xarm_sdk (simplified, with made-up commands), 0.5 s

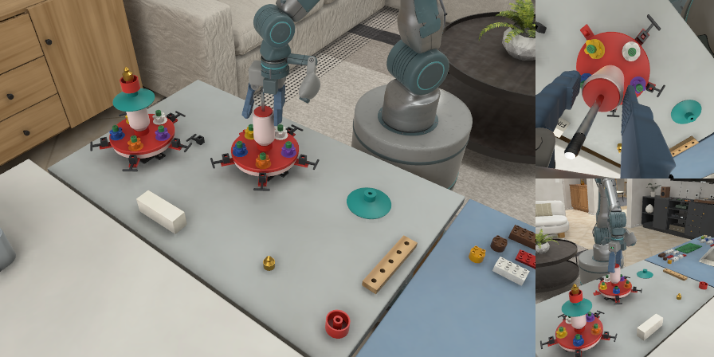R 421 -197 913, 1 -1 -100, -40 92 -1, 65. Base. Camera 1216 465 1640, -56 -49 -67, -64 77 -3
arm.set_servo_cartesian([420.6, -196.7, 913.0, -179.5, 0.2, -156.7])
arm.set_gripper_position(616)
base.move(0.0, 0.0, 0.0)

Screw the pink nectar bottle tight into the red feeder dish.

arm.set_servo_cartesian([410.1, -210.0, 912.7, -179.5, -0.1, -123.9])
arm.set_gripper_position(238)
base.move(0.1, 0.1, 0.0)
